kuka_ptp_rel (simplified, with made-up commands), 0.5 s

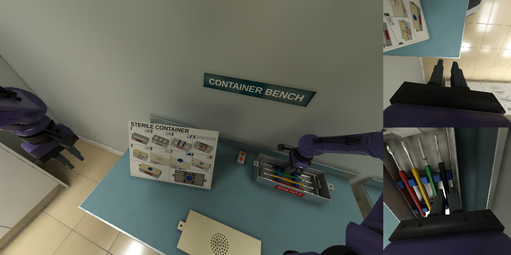R joints 128 52 -5 86 -33 -43 117, 440 -534 861, 0 0 -100, 90 -44 0, 14. L joints 170 -10 -23 120 33 -65 43, 405 347 1137, 0 0 -100, -82 57 0, 22. Torso joints 821. Base. Camera 131 -8 1538, 69 -6 -72, -9 -100 0

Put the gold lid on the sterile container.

R: PTP_REL {A1 21.11, A2 -4.23, A3 -9.62, A4 10.93, A5 1.43, A6 -7.75, A7 0.84}
L: PTP_REL {A1 -0.11, A2 -0.01, A3 0.05, A4 -0.13, A5 0.03, A6 -0.06, A7 0.09}
